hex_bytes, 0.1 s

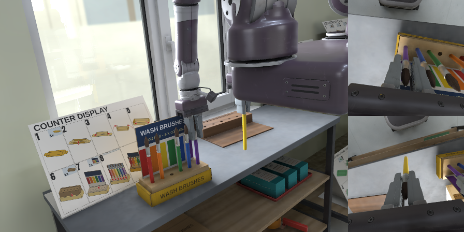R 198 276 917, -1 100 0, -84 0 -55, 13. L 32 339 891, 3 100 -5, -84 0 -54, 21. Base. Camera 502, -3 29 96, 99 11 0

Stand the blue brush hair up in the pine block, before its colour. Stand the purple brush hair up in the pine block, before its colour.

800800800800800800E76800800800800800800B3E800800800
